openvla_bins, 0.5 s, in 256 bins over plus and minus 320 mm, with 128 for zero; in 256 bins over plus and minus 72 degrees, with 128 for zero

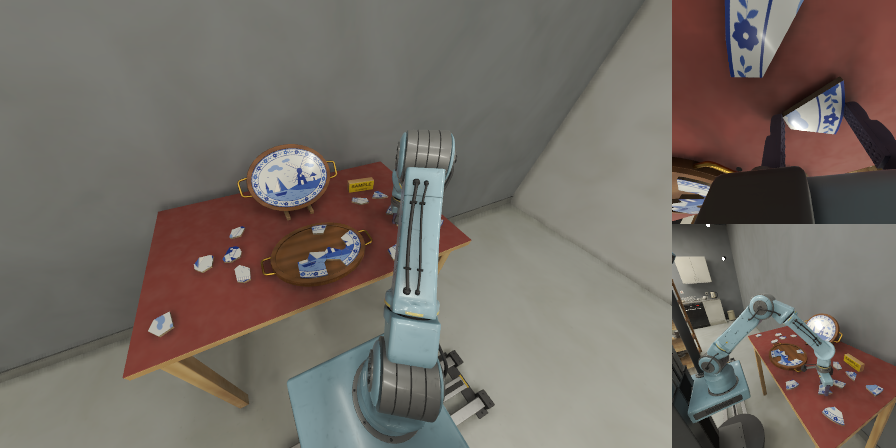R 236 -14 889, 0 72 69, 100 3 -3, 59. Base. Camera 626, 0 -72 -69

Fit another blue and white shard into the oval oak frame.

125 124 123 128 125 125 198 128 128 128
